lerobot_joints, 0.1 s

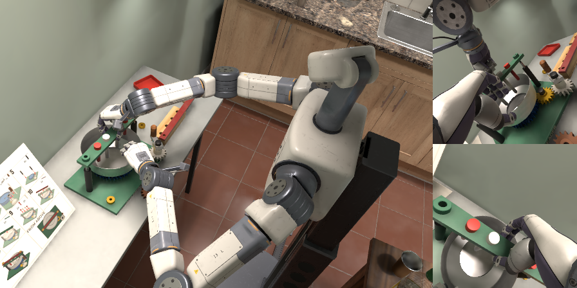R joints 72 4 -75 67 35 -78 65, 680 46 193, 0 0 -100, 100 -6 0, 35, tips 16 21 125, 24 71 125, 7 71 125, -10 43 56, -22 42 51. L joints 39 51 -57 117 29 -34 32, 551 96 185, 37 -29 -88, -69 55 -47, 40, tips 15 -20 125, 21 -74 125, 4 -74 126, -13 -75 122, -27 -77 109. Torso joints 765. Base. Camera 154 828 1227, 14 -66 -74, -91 -38 17
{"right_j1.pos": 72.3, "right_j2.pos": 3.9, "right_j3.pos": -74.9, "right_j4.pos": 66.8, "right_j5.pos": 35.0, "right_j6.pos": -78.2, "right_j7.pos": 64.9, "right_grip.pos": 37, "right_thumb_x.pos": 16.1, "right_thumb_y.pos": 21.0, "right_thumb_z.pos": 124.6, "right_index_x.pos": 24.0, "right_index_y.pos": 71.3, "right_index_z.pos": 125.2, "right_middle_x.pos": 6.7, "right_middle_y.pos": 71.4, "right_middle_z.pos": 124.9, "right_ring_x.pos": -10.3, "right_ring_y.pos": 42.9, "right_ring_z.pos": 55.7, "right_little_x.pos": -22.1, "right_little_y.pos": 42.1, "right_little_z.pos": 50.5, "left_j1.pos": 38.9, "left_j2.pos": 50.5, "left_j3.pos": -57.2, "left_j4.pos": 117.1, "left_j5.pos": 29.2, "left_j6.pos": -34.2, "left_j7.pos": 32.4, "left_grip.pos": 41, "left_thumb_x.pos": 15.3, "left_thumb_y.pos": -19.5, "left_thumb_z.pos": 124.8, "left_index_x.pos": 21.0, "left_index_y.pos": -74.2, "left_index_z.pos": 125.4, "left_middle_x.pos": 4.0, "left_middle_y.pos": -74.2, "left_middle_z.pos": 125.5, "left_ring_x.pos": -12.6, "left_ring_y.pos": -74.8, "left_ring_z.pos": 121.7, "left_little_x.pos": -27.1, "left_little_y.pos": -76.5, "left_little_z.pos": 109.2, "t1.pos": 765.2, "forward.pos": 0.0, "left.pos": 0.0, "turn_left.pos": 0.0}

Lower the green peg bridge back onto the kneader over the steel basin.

{"right_j1.pos": 72.0, "right_j2.pos": 4.1, "right_j3.pos": -74.9, "right_j4.pos": 67.1, "right_j5.pos": 34.7, "right_j6.pos": -78.1, "right_j7.pos": 65.0, "right_grip.pos": 21, "right_thumb_x.pos": 21.3, "right_thumb_y.pos": 65.0, "right_thumb_z.pos": 105.6, "right_index_x.pos": 21.2, "right_index_y.pos": 48.0, "right_index_z.pos": 117.5, "right_middle_x.pos": 5.5, "right_middle_y.pos": 50.6, "right_middle_z.pos": 116.1, "right_ring_x.pos": -10.5, "right_ring_y.pos": 43.2, "right_ring_z.pos": 55.6, "right_little_x.pos": -21.4, "right_little_y.pos": 41.3, "right_little_z.pos": 51.0, "left_j1.pos": 38.8, "left_j2.pos": 50.5, "left_j3.pos": -57.1, "left_j4.pos": 117.2, "left_j5.pos": 29.1, "left_j6.pos": -34.3, "left_j7.pos": 32.4, "left_grip.pos": 41, "left_thumb_x.pos": 15.4, "left_thumb_y.pos": -19.4, "left_thumb_z.pos": 124.9, "left_index_x.pos": 20.6, "left_index_y.pos": -74.6, "left_index_z.pos": 126.0, "left_middle_x.pos": 4.0, "left_middle_y.pos": -74.3, "left_middle_z.pos": 125.5, "left_ring_x.pos": -12.6, "left_ring_y.pos": -74.9, "left_ring_z.pos": 121.6, "left_little_x.pos": -27.1, "left_little_y.pos": -76.5, "left_little_z.pos": 109.3, "t1.pos": 765.3, "forward.pos": 0.0, "left.pos": 0.1, "turn_left.pos": 0.0}
